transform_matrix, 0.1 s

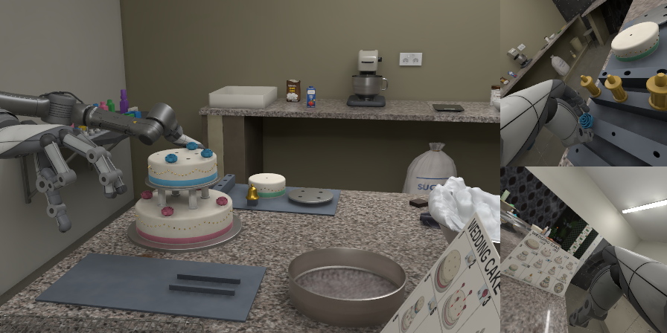R 686 -562 322, 49 -29 -82, 71 -41 57, 89, tips 10 -2 134, 26 103 135, 7 104 135, -11 44 71. L 741 547 46, 0 0 -100, -82 -57 0, 33, tips 15 -26 134, 26 -75 136, 7 -76 135, -11 -44 71. Base. Camera 874 -1222 547, 3 96 -26, 100 -4 -1
right matrix: 0.499 0.712 0.494 0.686 0.866 -0.408 -0.288 -0.562 -0.003 0.572 -0.820 0.322; gripper: 0.089; thumb: 0.010 -0.002 0.134; index: 0.026 0.103 0.135; middle: 0.007 0.104 0.135; ring: -0.011 0.044 0.071
left matrix: 0.567 -0.823 -0.004 0.741 -0.823 -0.567 0.004 0.547 -0.005 0.001 -1.000 0.046; gripper: 0.033; thumb: 0.015 -0.026 0.134; index: 0.026 -0.075 0.136; middle: 0.007 -0.076 0.135; ring: -0.011 -0.044 0.071
base: 0.000 0.000 0.000

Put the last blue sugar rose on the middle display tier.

right thumb: 0.010 -0.001 0.134
left gripper: 0.025; thumb: 0.015 -0.030 0.134; index: 0.026 -0.068 0.136; middle: 0.007 -0.071 0.135
